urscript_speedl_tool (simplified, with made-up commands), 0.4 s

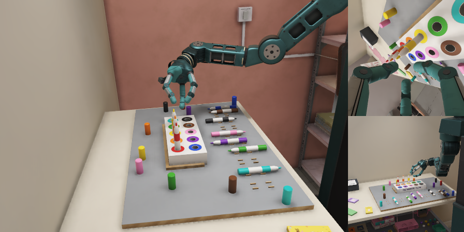R 4 336 863, -5 63 -77, 91 35 23, 32, tips 0 -25 153, 21 12 152, -21 12 152. Camera 498, -2 41 91, 100 6 0

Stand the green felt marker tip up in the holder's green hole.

speedl(in_tool([-0.080, 0.187, 0.139, -1.06, 0.33, -0.47]), a=5)
rq_move(199)
set_thumb([0.000, 0.000, 0.000])
set_index([0.000, 0.000, 0.000])
set_middle([0.000, 0.000, 0.000])
